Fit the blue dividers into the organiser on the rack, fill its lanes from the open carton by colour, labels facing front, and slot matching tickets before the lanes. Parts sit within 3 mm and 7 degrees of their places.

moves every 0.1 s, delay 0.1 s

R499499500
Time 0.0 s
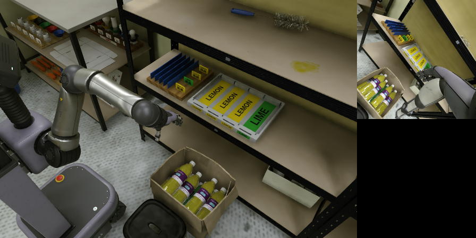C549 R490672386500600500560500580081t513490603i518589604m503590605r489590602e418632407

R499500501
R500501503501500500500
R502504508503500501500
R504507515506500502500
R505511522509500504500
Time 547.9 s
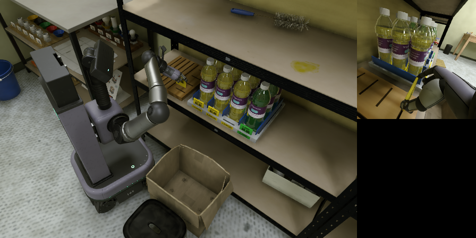C549 R503705497538581544576499436039t512504604i513574605m505538554r492536548e480690422

R534499445
R546500449500500501500
R552500453500500501500
R554500454
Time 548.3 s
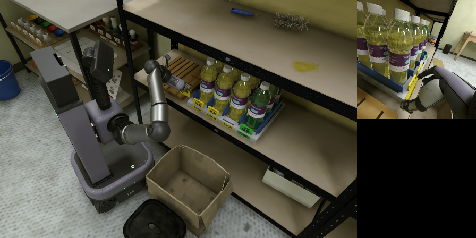C549 R510704479537581545577501436039t512504604i513574605m505538554r492536548e481700406

R554500454500500501500
R554500454
R554500454
R555500454501501500500
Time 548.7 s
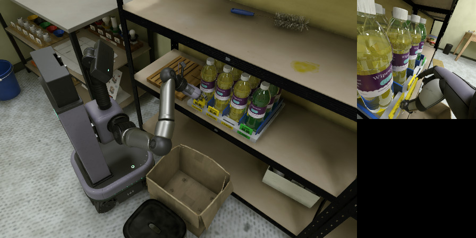C549 R530704462535582545577502436039t512504604i513574605m505538554r492536548e482713396

R555501455
R552505460
R548512469500500500500
R542520480
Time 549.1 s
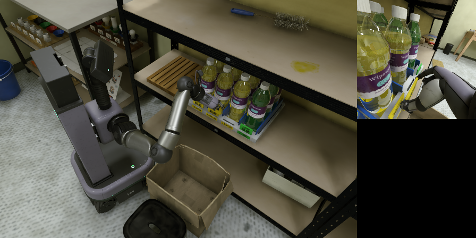C549 R547705448535582546577503436039t512504604i513574605m505538554r492536548e483719394

R536526490
R526524496
R515516499
hold
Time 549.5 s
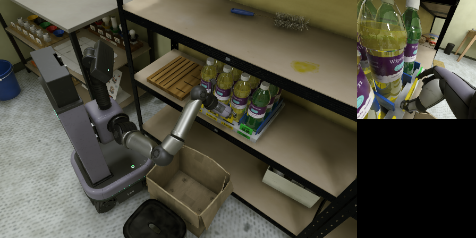C549 R559713444535582546577503436039t512504604i513574605m505538554r492536548e484722393

hold
hold
R500499501
hold
R501498501500500502500
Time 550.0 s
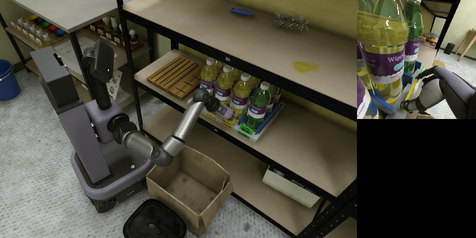C549 R560714444535582546577503436039t512504604i513574605m505538554r492536548e484722393

R501497502500500504500
R501498502501500504500
R501500501501501503500
R500502500
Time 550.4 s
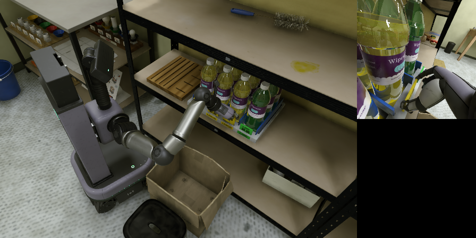C549 R560714444532583546577506436039t512504604i513574605m505538554r492536548e484720395

R500502500
R501501499500500501500
R502501499
R502501499499500500500
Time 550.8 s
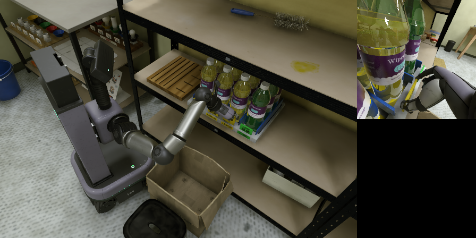C549 R560715444531583546576507435039t512504604i513574605m505538554r492536548e485720395

R500501500499500498500
R499501501498500497500
R498502502497500496500
R497503502497500496500
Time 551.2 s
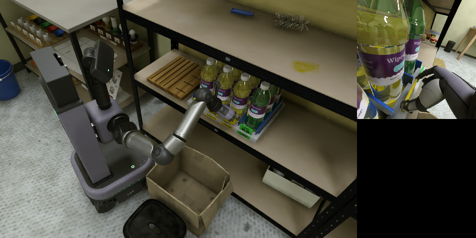C549 R561715444533583545576505435039t512504604i513574605m505538554r492536548e484721394

R497504502497500497500
R498503501498500498500
R499502501
hold
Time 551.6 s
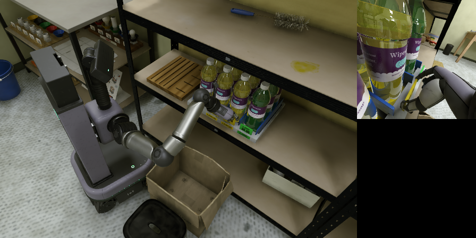C549 R560717444535583543576501435039t512504604i513574605m505538554r492536548e484723393

hold
hold
R499502501500499500500
R499504501
R499507500499499500500
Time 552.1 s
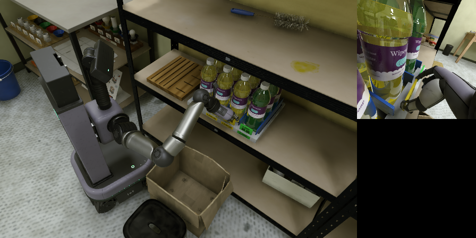C549 R560717444536583543576501435039t512504604i513574605m505538554r492536548e484723393

R499507500499499500500t500506500i500494500
R500505500499499500500t500502500i500498500
Rt500499500i500501500
Rt500498500i500502500
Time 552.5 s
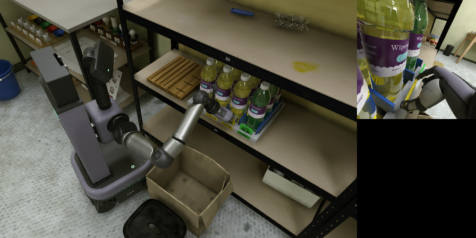C549 R560719444535583543577500436040t512504604i512575605m505538554r492536548e484724393

Rt500497500i500503500
Rt500496500i500504500
Rt500493500i500508500m500499504r500499503
R499499501i500506500m500499506r500499505
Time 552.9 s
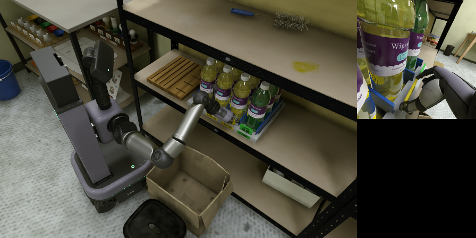C549 R560720444535584542577500437045t512500604i512578605m505538554r492536548e484724392

Rt500497500m500499506
Rm500500504r500499504
R499498500m500500503r500499503
R496490497
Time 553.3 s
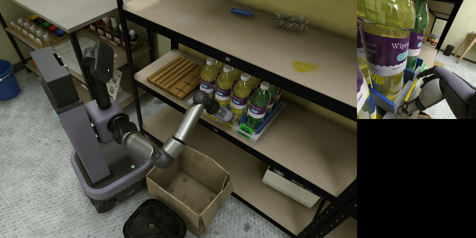C549 R560720444535584542577500437052t512495604i512584605m505537561r492534554e484724392

R492480494
R484470489e499497500
R475464483e499500499
R466462474
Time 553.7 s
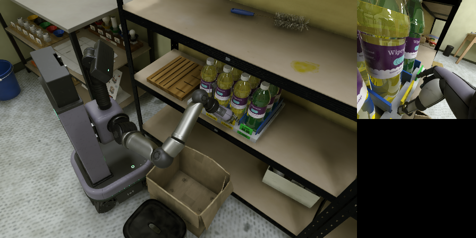C549 R557713442535583543577500437052t512495604i512584605m505537562r492533555e484723392

R459462465
R454463459
R455465459e494504493
R466475470
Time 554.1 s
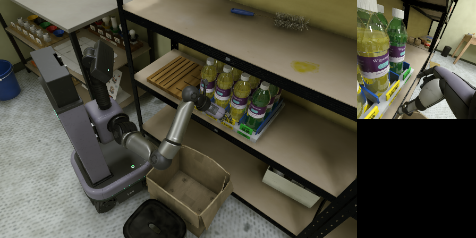C549 R544701431535583543577500437052t512495604i512584605m505537562r492533555e481725390

hold
R493495494
hold
hold
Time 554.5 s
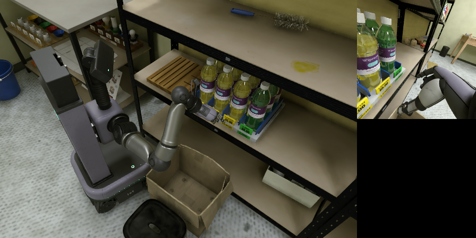C549 R538697425535583543577500437052t512495604i512584605m505537562r492533555e481725389

hold
hold
hold
hold
